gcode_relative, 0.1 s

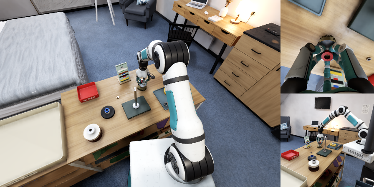R 671 100 80, 0 0 -100, 18 98 0, 26, tips 0 -22 147, 20 -6 146, 12 17 147, -12 17 147, -19 -6 147. Base. Head -5 54. Camera 16 181 821, 59 -6 -81, -9 -100 0

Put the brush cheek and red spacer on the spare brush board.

G91 G1 X0.7 Y-0.1 Z1.3 A0.0 B0.0 C0.0 S11.1
